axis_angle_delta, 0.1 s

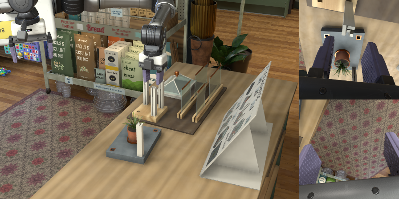R 515 50 390, 0 0 -100, 0 -100 0, 94. L 394 469 195, 1 0 -100, 68 73 1, 42. Base. Camera 1707 65 840, -85 25 -47, 29 96 -1

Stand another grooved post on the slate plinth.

right position: 0.0 0.0 0.0; rotation: -0.87 -0.50 -0.04 0.1
left position: -1.0 0.5 -1.5; rotation: -0.69 0.61 -0.39 0.4
base: 0.0 0.0 0.0
